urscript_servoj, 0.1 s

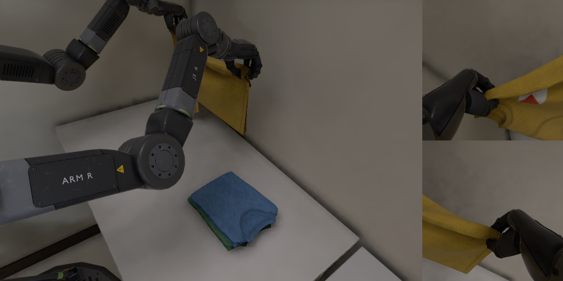R joints 70 -1 -40 66 6 -74 38, 701 -13 338, 38 0 -93, 93 0 38, 4, tips 16 40 123, 21 58 125, 4 60 125, -12 56 122, -28 57 109. L joints 59 16 0 74 17 -73 -4, 701 327 339, 38 -1 -93, -93 0 -38, 3, tips 15 -41 123, 21 -59 125, 4 -60 125, -12 -55 122, -28 -56 109. Torso joints 339. Base. Camera 194 -532 682, 48 60 -64, 82 -57 8
servoj([1.2175, -0.0201, -0.6924, 1.1531, 0.0975, -1.2977, 0.6628]) # right
rq_move(245) # right
set_thumb([0.016, 0.040, 0.123]) # right
set_index([0.021, 0.058, 0.125]) # right
set_middle([0.004, 0.060, 0.125]) # right
set_ring([-0.012, 0.056, 0.122]) # right
set_little([-0.028, 0.057, 0.109]) # right
servoj([1.0338, 0.2791, -0.0021, 1.2838, 0.2942, -1.2792, -0.0748]) # left
rq_move(247) # left
set_thumb([0.015, -0.041, 0.123]) # left
set_index([0.021, -0.059, 0.125]) # left
set_middle([0.004, -0.060, 0.125]) # left
set_ring([-0.012, -0.055, 0.122]) # left
set_little([-0.028, -0.056, 0.109]) # left
set_torso([0.339])
set_base([0.000, 0.000, 0.0000])

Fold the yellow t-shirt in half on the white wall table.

rq_move(255) # right
set_thumb([0.016, 0.044, 0.121]) # right
set_index([0.021, 0.054, 0.124]) # right
set_middle([0.004, 0.059, 0.124]) # right
set_little([-0.028, 0.058, 0.109]) # right
rq_move(255) # left
set_thumb([0.016, -0.047, 0.121]) # left
set_index([0.021, -0.055, 0.124]) # left
set_middle([0.004, -0.058, 0.124]) # left
set_ring([-0.012, -0.055, 0.121]) # left
